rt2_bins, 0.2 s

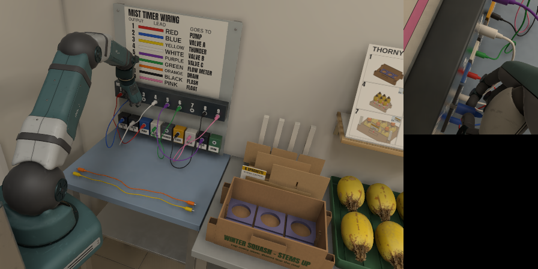R 690 324 206, 28 69 -67, 7 -71 -70, 2, tips 17 34 107, 20 56 108, 6 46 63. Camera -190 -500 779, 76 39 -52, 50 -86 9

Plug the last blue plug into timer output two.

0 130 129 128 128 128 128 255 128 128 128 128 128 128 128 128 128
